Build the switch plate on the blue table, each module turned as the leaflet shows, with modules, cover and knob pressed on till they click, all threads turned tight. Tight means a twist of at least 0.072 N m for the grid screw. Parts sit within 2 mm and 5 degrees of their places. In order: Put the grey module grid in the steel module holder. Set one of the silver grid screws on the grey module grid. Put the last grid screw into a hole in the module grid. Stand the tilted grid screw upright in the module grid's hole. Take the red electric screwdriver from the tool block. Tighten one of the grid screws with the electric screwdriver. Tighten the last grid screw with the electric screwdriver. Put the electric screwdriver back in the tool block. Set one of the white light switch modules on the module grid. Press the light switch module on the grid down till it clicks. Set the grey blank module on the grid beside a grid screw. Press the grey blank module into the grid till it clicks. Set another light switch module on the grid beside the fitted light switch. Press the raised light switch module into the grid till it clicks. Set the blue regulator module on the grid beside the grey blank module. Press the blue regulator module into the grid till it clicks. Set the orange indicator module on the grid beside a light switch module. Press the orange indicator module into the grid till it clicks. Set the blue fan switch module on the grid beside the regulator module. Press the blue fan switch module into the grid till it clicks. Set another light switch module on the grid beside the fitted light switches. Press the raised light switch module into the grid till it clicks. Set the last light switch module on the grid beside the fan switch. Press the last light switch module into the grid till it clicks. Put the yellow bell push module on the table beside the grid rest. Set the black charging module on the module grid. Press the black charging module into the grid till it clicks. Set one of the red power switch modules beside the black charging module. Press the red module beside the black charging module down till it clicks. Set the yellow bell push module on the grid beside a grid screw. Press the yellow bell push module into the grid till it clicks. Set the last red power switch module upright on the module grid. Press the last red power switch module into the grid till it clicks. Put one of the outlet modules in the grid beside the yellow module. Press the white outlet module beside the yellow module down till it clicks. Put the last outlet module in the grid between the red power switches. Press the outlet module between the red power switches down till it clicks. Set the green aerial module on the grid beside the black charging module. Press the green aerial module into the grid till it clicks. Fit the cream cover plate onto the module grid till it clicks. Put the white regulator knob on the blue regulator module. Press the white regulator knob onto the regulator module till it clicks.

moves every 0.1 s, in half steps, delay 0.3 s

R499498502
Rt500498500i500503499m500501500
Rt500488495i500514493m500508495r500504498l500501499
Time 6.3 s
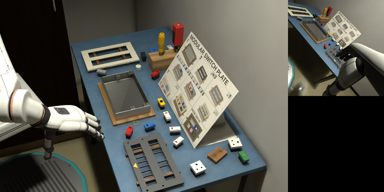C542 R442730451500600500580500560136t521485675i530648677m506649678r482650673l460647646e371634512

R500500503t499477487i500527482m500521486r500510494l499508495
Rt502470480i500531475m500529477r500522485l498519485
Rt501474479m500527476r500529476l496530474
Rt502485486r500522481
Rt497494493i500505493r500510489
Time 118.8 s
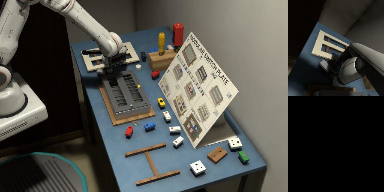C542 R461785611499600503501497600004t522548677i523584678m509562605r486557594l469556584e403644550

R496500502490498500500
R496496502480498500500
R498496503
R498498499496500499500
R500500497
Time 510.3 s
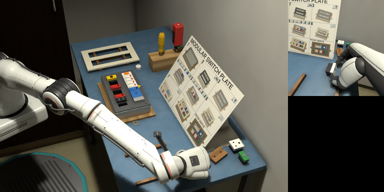C542 R540783472490585551597496525021t521536676i522595678m509561594r486558584l470558575e432709483

hold
hold
R497496500m500501499r499502499
R497492500
R499486502
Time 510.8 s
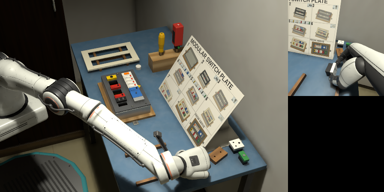C542 R540783472490585551597496525022t522536676i521595678m509563590r486560580l469559572e432709483

R498480503
R496468502500502500500
R495456504498504499500
R490454507494506498500
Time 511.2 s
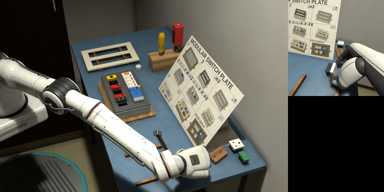C542 R541781472490585551597496525022t522536676i521595678m509564589r486561579l469559572e432707483

R485462511490510497500
R483466513488512499500
R481464516486512499500
R476466522481516499500
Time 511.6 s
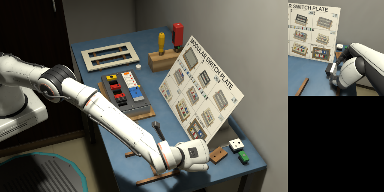C542 R539773473494587548598496520022t522536676i521595678m509564589r486561579l469559572e429690486

R471466526477520498500
R467466528476524500500
R465464531473526500500
R461462536468528504500
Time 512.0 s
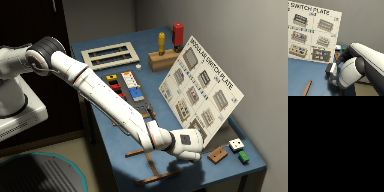C542 R535766477500593537600496508022t522536676i521595678m509564589r486561579l469559572e421668495

R463462537466528505500
R469470532472524504500
R475480524476520505500
R481486519481516506500
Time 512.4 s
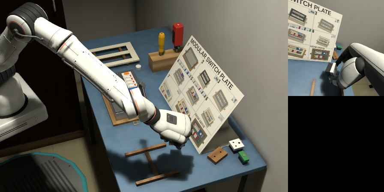C542 R527759482505599515599497487022t522536676i521595678m509564589r486561579l469559572e408648510

R486488519484514505500
R485492517485512507500
R485494517485512507500
R487494515485514507500
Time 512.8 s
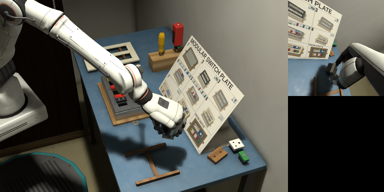C542 R523756486504600501596496474022t522536676i521595678m509564589r486561579l469559572e401642519

R485496517485514507500
R483498517485516507500
R480500520483520510500
R478502521478522514500
